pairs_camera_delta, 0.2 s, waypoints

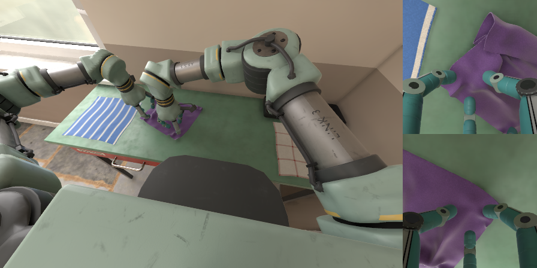R -114 -35 583, 4 51 86, -55 73 -41, 42, tips 0 -29 147, 25 15 147, -25 14 147. L -255 -111 633, 15 43 89, 70 -68 21, 42, tips 0 29 147, 25 -15 147, -25 -15 147. Base. Head 10 56. Camera 1243, 0 -56 -83

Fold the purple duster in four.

R: index index_x=+0 index_y=+0 index_z=+0 middle middle_x=+0 middle_y=+0 middle_z=+0 | L: position x=+0 y=+0 z=+0 rotation rx=-0.1 ry=+2.7 rz=+4.0 grip=-20 thumb thumb_x=+0 thumb_y=-7 thumb_z=-2 index index_x=-7 index_y=+4 index_z=-2 middle middle_x=+8 middle_y=+5 middle_z=-4 | base forward=+0 left=+0 turn_left=+0.0
